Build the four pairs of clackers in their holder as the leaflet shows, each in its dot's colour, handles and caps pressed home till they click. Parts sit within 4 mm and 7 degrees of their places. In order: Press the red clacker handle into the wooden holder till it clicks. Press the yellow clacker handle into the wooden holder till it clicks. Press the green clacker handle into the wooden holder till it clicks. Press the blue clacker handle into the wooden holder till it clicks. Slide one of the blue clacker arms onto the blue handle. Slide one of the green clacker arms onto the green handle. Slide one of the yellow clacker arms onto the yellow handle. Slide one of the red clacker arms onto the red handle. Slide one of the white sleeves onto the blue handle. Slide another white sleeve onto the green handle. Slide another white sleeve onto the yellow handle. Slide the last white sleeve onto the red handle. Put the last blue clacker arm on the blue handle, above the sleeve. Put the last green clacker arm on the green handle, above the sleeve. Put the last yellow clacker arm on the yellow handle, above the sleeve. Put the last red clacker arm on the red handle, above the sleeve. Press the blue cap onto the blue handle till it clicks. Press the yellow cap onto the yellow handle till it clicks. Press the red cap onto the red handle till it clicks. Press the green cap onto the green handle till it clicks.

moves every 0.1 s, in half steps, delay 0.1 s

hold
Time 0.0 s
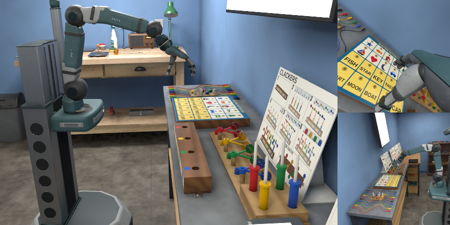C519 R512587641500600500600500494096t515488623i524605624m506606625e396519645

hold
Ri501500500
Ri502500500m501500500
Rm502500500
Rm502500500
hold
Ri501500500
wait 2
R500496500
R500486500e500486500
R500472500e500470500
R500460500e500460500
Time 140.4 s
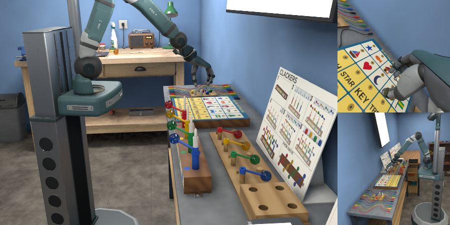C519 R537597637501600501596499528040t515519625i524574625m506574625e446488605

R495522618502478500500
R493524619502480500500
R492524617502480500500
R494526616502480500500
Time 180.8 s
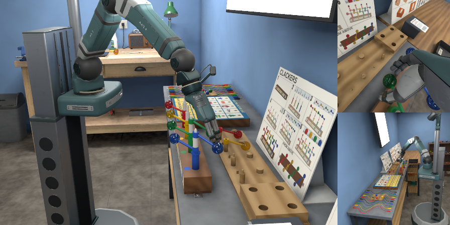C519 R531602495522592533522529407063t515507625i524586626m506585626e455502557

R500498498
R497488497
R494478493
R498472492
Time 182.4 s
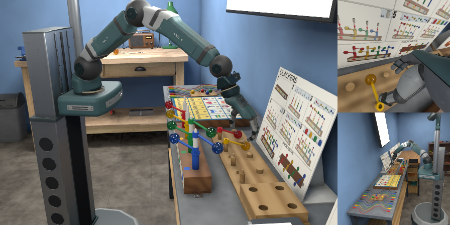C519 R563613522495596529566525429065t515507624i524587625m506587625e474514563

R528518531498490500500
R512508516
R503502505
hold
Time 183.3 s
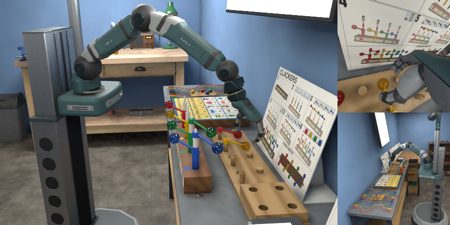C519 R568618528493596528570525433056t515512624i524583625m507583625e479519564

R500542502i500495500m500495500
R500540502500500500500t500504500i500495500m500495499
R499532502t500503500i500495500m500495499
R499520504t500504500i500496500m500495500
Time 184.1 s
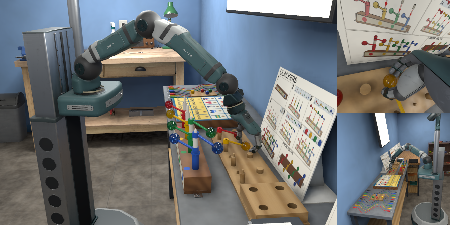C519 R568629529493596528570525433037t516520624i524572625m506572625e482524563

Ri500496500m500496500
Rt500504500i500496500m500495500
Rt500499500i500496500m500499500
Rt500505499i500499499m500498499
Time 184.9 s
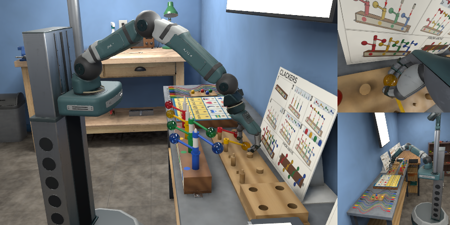C519 R568629529493596528570525433027t516525624i524567625m506567625e482524563

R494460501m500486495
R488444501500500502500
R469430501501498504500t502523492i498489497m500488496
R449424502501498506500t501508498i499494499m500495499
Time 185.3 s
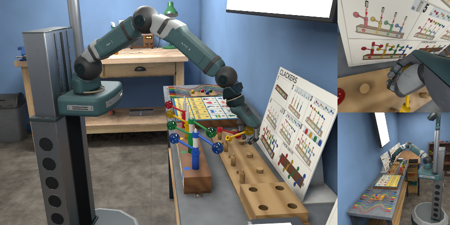C519 R566621529493596528570525433000t517545618i522555622m506555621e479519564

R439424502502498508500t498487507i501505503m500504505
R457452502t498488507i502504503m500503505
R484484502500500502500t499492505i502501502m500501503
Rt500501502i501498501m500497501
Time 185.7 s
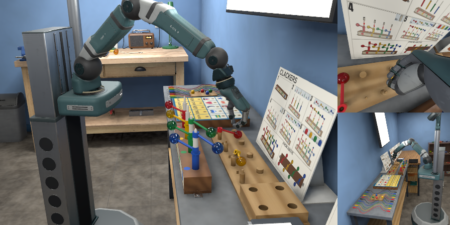C519 R556607529489595528570528434003t515539623i523558624m506556624e470508567

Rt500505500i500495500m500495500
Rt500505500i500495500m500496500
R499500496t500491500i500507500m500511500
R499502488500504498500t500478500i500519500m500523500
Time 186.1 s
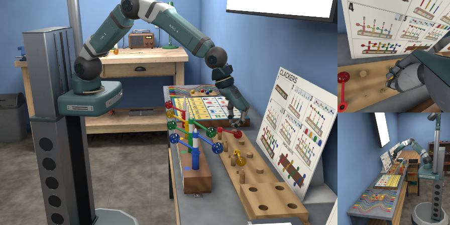C519 R556607529489595528570528434000t515540624i524555625m506552625e470508567

R498504472499510494500
R496504448497516488500i500513500
R495506427494520485500
R496510411495526481500
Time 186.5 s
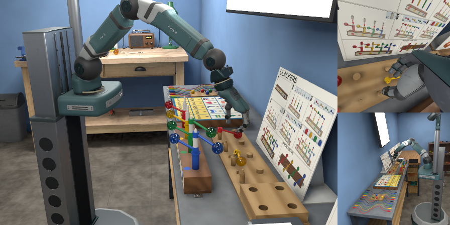C519 R555608523495596528566524429038t515520624i524573626m506574625e469508565

R494516405495528481500
R494522411498528482500
R493526426498526484500
R494522450499518488500
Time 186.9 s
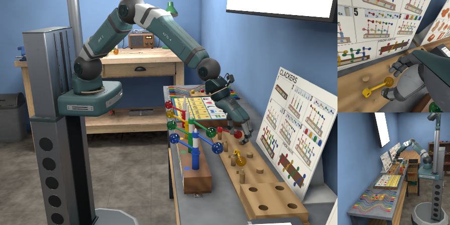C519 R555611505513596525554514417042t515518624i524575626m506575625e469512558

R495514470501510494500
R496506484
R499502494500502498500
hold
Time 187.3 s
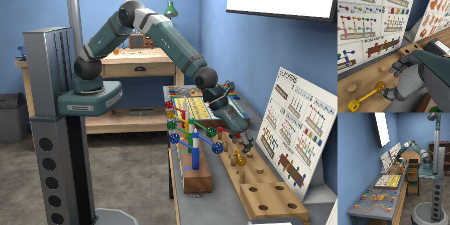C519 R555614497520595524546512412042t515518624i524575626m506575625e469515554

R498500500500500500500
R500504500
R500512502
R503524503
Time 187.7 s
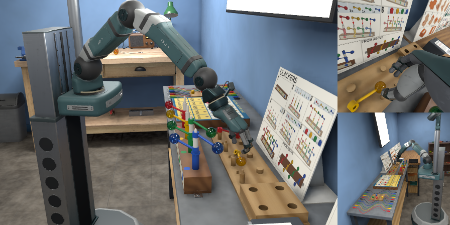C519 R555615497521595523546512412042t515518624i524575626m506575625e469515554

R503532505500498500500
R503536505
R503536505
R503534505
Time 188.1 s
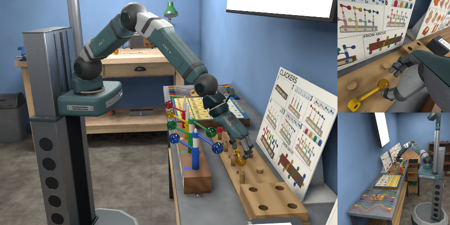C519 R556621498520595523547512412042t515518624i524575626m506575625e471518553

R503530505500498500500
R503526505
R503520503
R502514501
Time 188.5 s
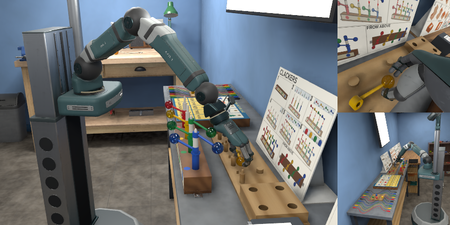C519 R556627499520595524548512413042t515518624i524575626m506575625e473521552

R502508501
hold
hold
Rt500503500i500497500m500498500
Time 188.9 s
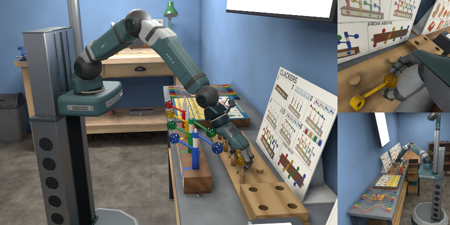C519 R557629500520595524548512413042t515518624i524575626m506575625e474523552

Rt500506500i500494500m500495500
hold
Rt500505500i500494500m500495500
Rt500504500i500494500m500495500
Rt500499500i499499500m500495500
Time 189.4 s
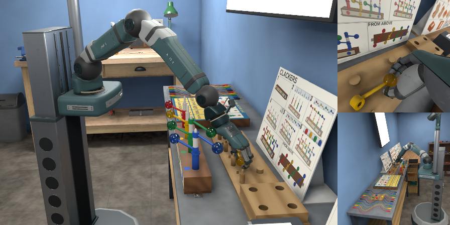C519 R557629500520595524548512413031t515524624i524569626m506570625e474523552

Rt500501500i499497500m500499500
Rt501513497i499493498m500496498
Rt502523494i499488497m500492497
Rm500491497
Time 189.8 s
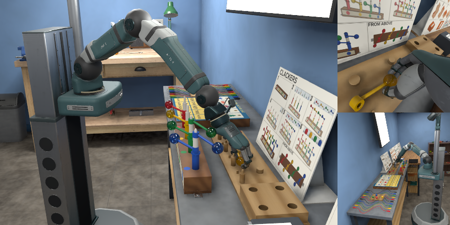C519 R557629499520595524548512413029t515524625i524567626m506568625e474523552

Rt502522494i498488497m500490497
hold
Ri498488496
hold
hold
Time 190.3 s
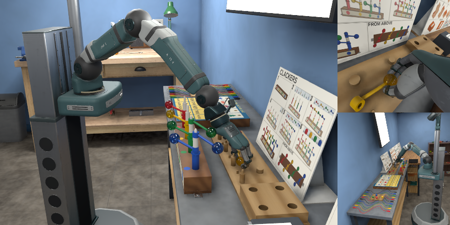C519 R557629499520595524548512413026t515525624i524566626m506567625e474523552

hold
hold
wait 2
R500490500
R500478500
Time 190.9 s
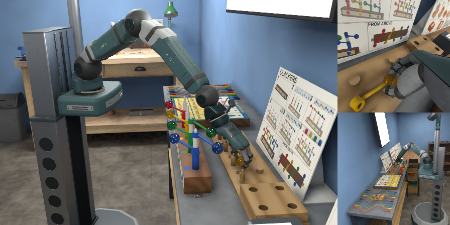C519 R557629499520595524548512413026t515525624i525566625m506567625e474523552

R502468500
R504460499
R504456499
R503458503
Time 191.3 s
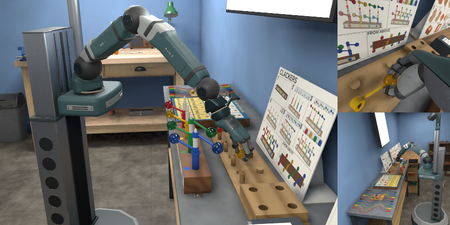C519 R557622499520595524548512413026t515525624i525566625m506567625e472519553

R498462519
R495464542501500496500
R488466571501500494500
R482466590502498489500
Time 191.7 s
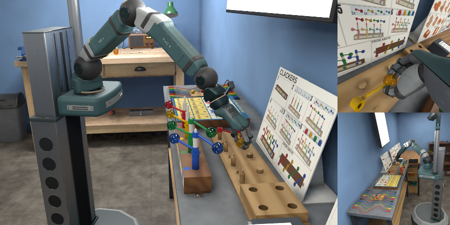C519 R557614505522594524548511413026t515525624i525566625m506567625e469513557

R481470603502498489500t503523493m499490496
R480476607504496489500t504526491i497487496m499489495
R480480609504496489500t504529490i497485496m499488495
R479482612504494489500m500488495
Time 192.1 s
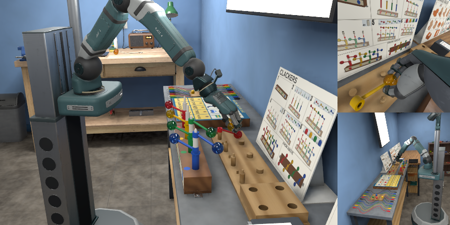C519 R552608527530592526551508414026t515525624i524566625m505566625e463502568

R479484614506494488500i498484495
R479488614506492488500
R479492614505490486500
R481494613505490486500
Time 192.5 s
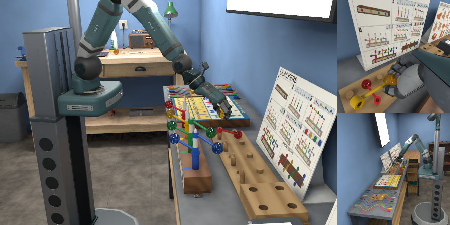C519 R548605550537588530556505417026t516526624i525566626m506566625e456494578

R481496613506488488500
R479498614506486488500
R480504616507486488500
R480506616507484488500
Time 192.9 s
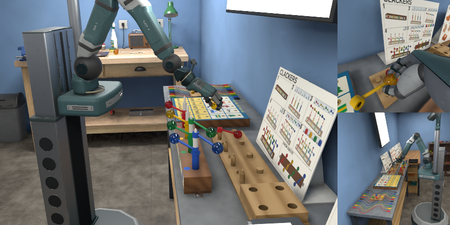C519 R543604573542583536563502422026t516526624i525566626m506566625e451490586

R481512613507484488500
R481516613509482488500
R481522613509480488500
R481528613507480488500
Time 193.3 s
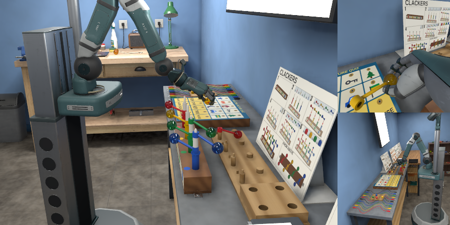C519 R539606596544577546572500431026t516526624i525566626m506566625e451490592

R482532607507480488500
R483534596508482490500
R487530575506486492500
R491522549505490495500
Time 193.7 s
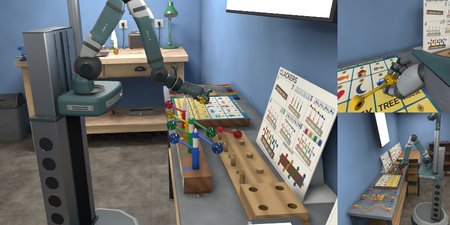C519 R535613617543571555581497441026t516526624i525566626m506566625e459494599

R496512528
hold
hold
hold
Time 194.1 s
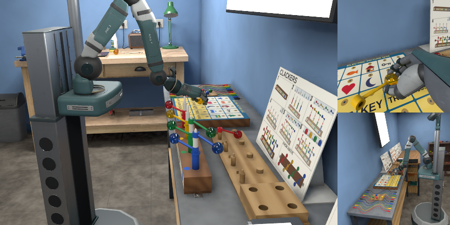C519 R534615622543570558582496443025t516526624i525566625m506566625e463497602

R500508502502500500500
R500516502501500498500t502528490
R500522502501500498500
R500526502501500498500
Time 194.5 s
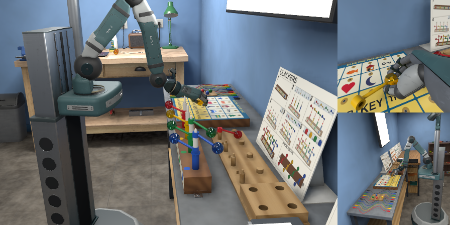C519 R534617622543569558582496443025t515526624i525566625m506566625e465498603

R500524502
R500520500502500500500
R500514500
R500510500
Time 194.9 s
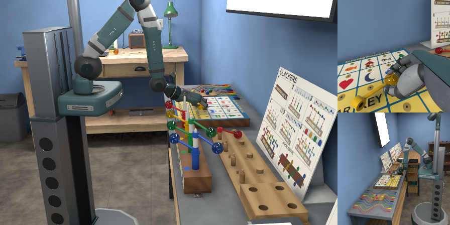C519 R534622622544568559582496443025t515526624i525566625m506566625e471503604

hold
R500502498
hold
hold
Rt502521494i498489497m500491497
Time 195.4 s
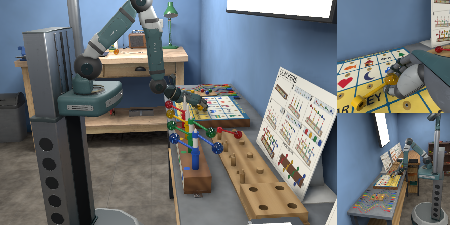C519 R534623622544568559582496443025t515526624i525566625m506566625e472504604

Rt500507498i499496499m500497499
Rt500499500i500501500m500501500
Rt500497500i500503500m500503500
Rt500496500i500505500m500505500
Rt500492500i500510500m500510500
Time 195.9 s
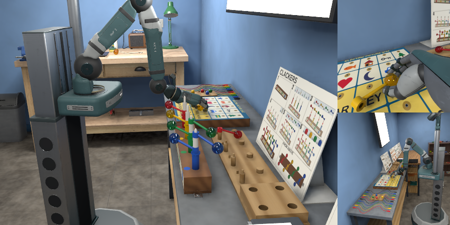C519 R534623622544568559582496443030t515523624i525568626m506569625e472504604

Ri499508500m500508500
Rt500496500i499505500m501504500
Ri499501500
Rt500501500
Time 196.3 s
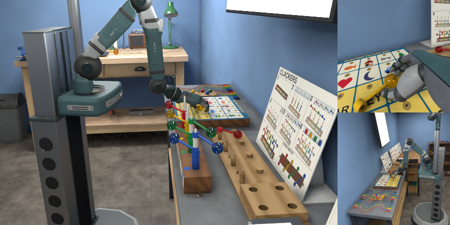C519 R534623622544568559582496443045t515517624i524576626m506577625e472504604

Ri500499500m500499500
hold
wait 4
R500498500
R498492500
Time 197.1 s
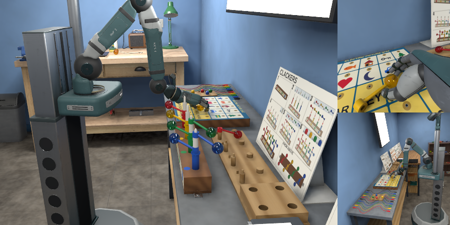C519 R534623622544568559582496443043t515518624i524576626m507576625e472504604

R496484499500500500500
R496472499500500502500
R500464498499500506500
R502454500499500513500
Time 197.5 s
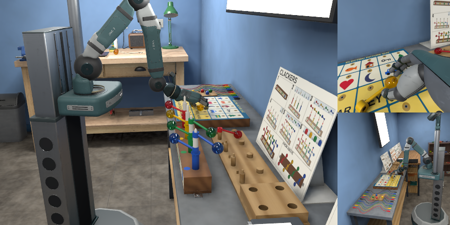C519 R534619622544568559582496443043t515518624i524576626m507576625e469501603

R504450501496500519500
R504454501496500517500
R504464501497500513500
R504480501498500509500
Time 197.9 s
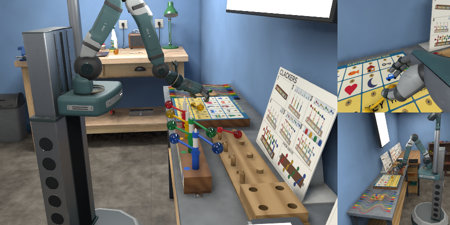C519 R534610622536573558582504443043t515518624i524576626m507576625e455492601

hold
R500500500
hold
B501500500
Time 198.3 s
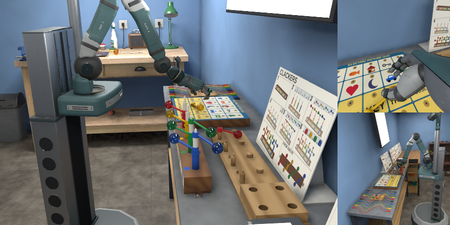C519 R534608622533575557582507443043t515518624i524576626m507576625e452490601

B510500500
B524500500
B536500500
B538500499
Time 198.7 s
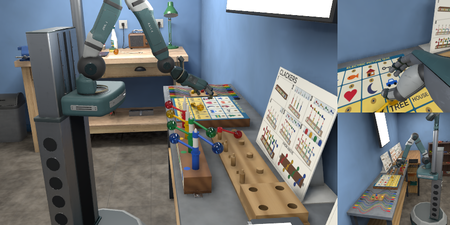C519 R541607621533575557582507443043t515518624i524576626m507576625e456490600

B529500499
hold
hold
hold
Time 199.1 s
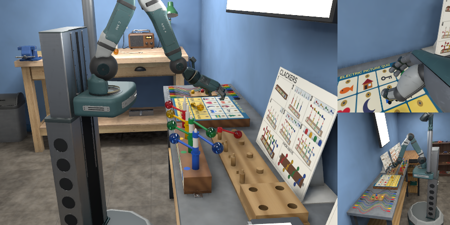C519 R551608619533575557582507443043t515518624i524576626m507576625e468490598

hold
hold
hold
hold
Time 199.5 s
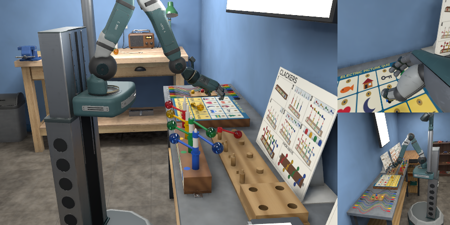C519 R550608619533575557582507443043t515518624i524576626m507576625e467490598

R498500500504504507500
R496500501506508517500
R492500500512516532500
R490498500515524546500
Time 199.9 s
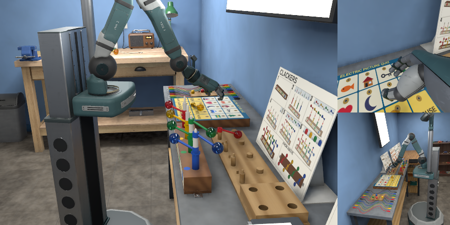C519 R549608619529576558578516440043t515518624i524576626m507576625e466490597

R486496501515530554500
R482496502514536558500
R480496503510538561500
R480498503504540563500
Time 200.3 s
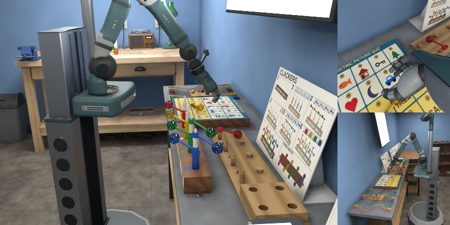C519 R545607620513577562549550428043t515518624i524576626m507576625e463488597

R482500504500542562500
R482502504494544561500
R483502506489542560500
R485504506483542559500
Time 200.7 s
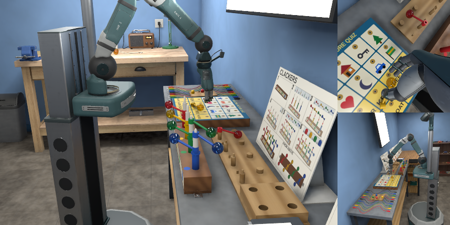C519 R541607621497580560498560420043t515518624i524576626m507576625e470491599

R487506507478542556500
R489508507472540556500
R489508507468536555500
R493510506463534554500
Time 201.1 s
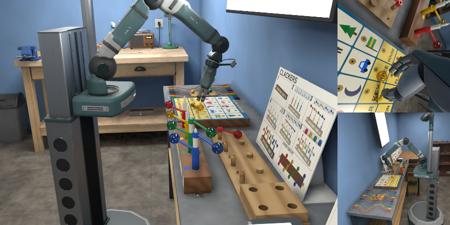C519 R537608622480585548453535419043t515518624i524576626m507576625e484501604

R496510507462530550500
R497508507463524544500
R499506504472516531500
R498506500482508519500
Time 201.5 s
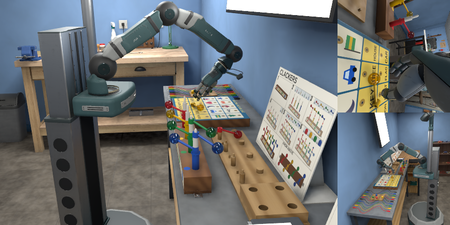C519 R535609623459586531432494427043t515518624i524576626m507576625e498517610

R498504499492504510500
hold
hold
hold
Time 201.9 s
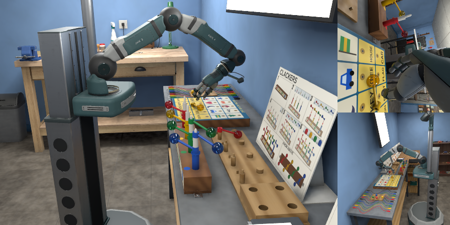C519 R535610623454585527431485429043t515518624i524576626m507576625e502523611

R500512498
R499524496
R499534496
R498538499
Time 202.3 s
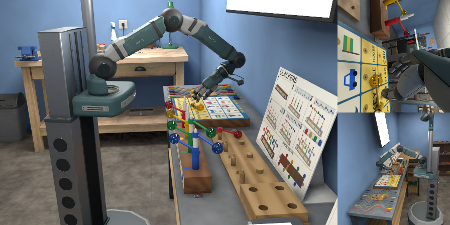C519 R535613622454585527431485429043t515518624i524576626m507576625e503524611

R498536499
R500532500
R500526500
R500518500
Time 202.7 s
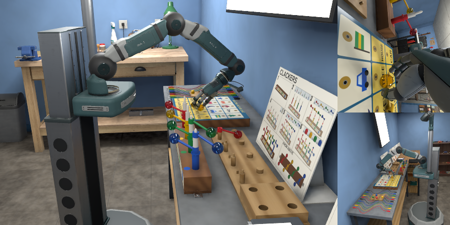C519 R535620622454585527431485429043t515518624i524576626m507576625e505528612

R500510500
hold
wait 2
Rt500505500i500494500m500495500
hold
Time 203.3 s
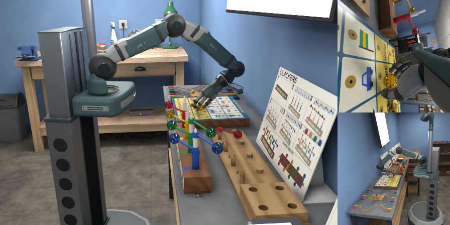C519 R535622622454585527431485429043t515518624i524576626m507576625e505529612

Ri500494500m500495500
Rt500504500i500494500m500495500
Rt500504500i500494500m500495500
Rt500504500i500493499m500495500
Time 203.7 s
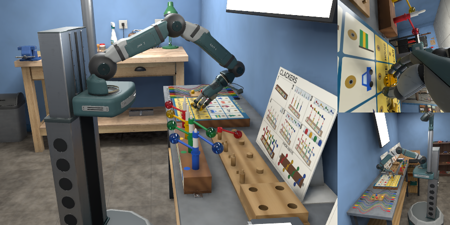C519 R535622622454585527431485429032t515523624i524569626m506570625e505529612

Rt501500500i499497499m499500500
Rt501511497i499494498m500496498
Rt502523494i498489497m500492497
Rt503530490i498485495m500488495
